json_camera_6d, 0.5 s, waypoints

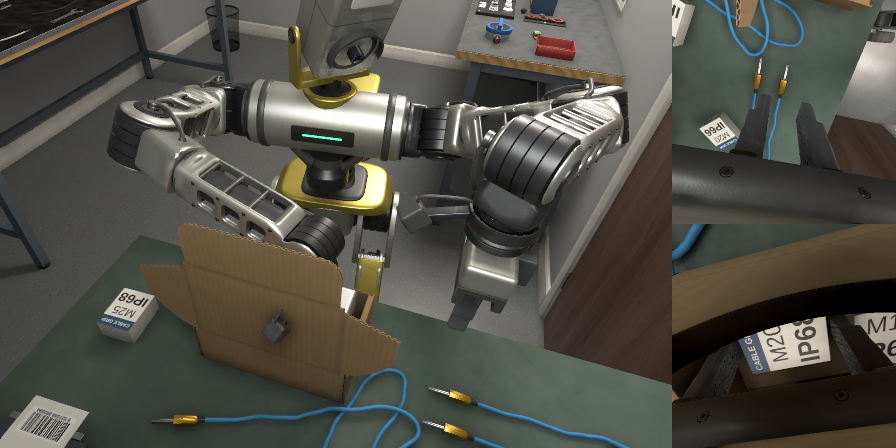R -36 180 698, -4 73 68, -95 -24 20, 82. L 143 97 525, -9 72 69, 31 -64 71, 26. Base. Camera 1495, 4 -74 -68
{"right": {"position": [-0.036, 0.180, 0.698], "rotation": [-0.307, 0.637, -0.707, -0.951, -0.238, 0.199], "gripper": 0.082}, "left": {"position": [0.143, 0.097, 0.525], "rotation": [-0.947, -0.279, 0.161, 0.308, -0.636, 0.708], "gripper": 0.026}, "base": [0.000, 0.000, 0.000]}

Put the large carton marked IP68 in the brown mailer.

{"right": {"position": [-0.057, 0.115, 0.651], "rotation": [-0.313, 0.633, -0.708, -0.949, -0.240, 0.205], "gripper": 0.080}, "left": {"position": [0.143, 0.097, 0.524], "rotation": [-0.948, -0.275, 0.159, 0.304, -0.635, 0.711], "gripper": 0.026}, "base": [0.000, 0.000, 0.000]}
